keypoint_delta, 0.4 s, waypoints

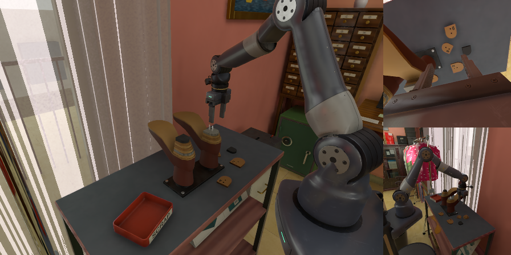R 118 387 860, 0 100 1, 69 0 73, 63. Camera 570, 1 45 89, 100 -3 0

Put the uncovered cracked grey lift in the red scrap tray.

R484455420501500498501500498
